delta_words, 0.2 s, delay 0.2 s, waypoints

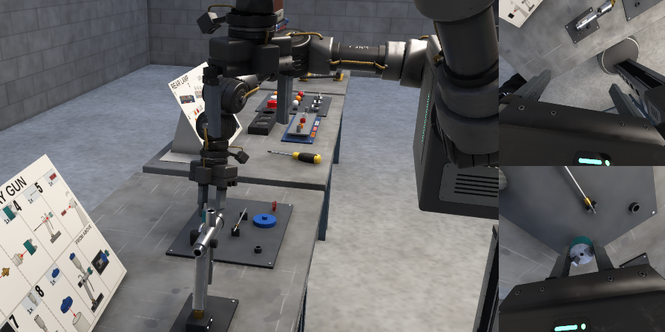R -81 556 1127, -5 97 -22, 79 -9 -60, 40. L 5 216 741, 0 100 0, 82 0 57, 110. Base. Camera 624, 1 36 93, 100 -2 0

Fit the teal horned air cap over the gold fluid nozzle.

R right 14 up 28 near 54 tipnear 24 ccw 21 tipleft 15 close 10 L right 1 tipaway 0 B500500500
